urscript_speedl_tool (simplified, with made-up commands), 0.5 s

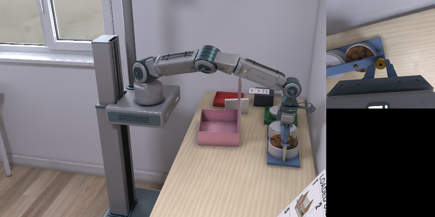R 487 813 1379, 0 100 -1, -40 -1 -92, 29. Base. Camera 958, -2 43 90, 100 5 0

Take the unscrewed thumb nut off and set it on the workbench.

speedl(in_tool([-0.109, 0.118, 0.015, 0.01, 0.00, 0.83]), a=5)
rq_move(214)
set_base([0.000, 0.000, 0.000])
